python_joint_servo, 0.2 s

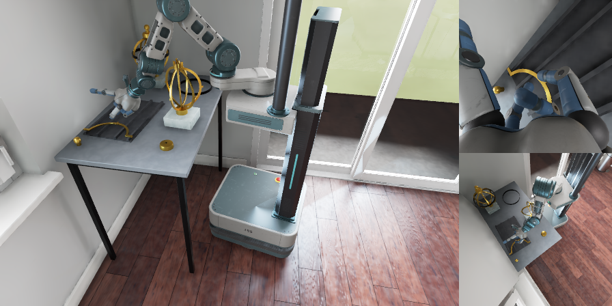R joints -29 -16 36 124 27 -16 -143, 626 300 829, 69 8 -72, -72 -9 -69, 84, tips 0 -126 136, 18 0 158, 0 -23 99, -18 0 158. Torso joints 568. Base. Camera -201 1130 1457, 26 -74 -62, -94 -34 2
arm.servo_j([-0.509, -0.282, 0.636, 2.170, 0.463, -0.278, -2.488])
arm.gripper.move(0.084)
arm.move_thumb(0.000, -0.126, 0.136)
arm.move_index(0.018, 0.000, 0.158)
arm.move_middle(0.000, -0.023, 0.099)
arm.move_ring(-0.018, 0.000, 0.158)
torso.move(0.568)
base.move(0.000, 0.000, 0.000)

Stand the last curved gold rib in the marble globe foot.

arm.servo_j([-0.509, -0.282, 0.675, 2.167, 0.468, -0.314, -2.468])
arm.move_index(0.018, 0.000, 0.157)
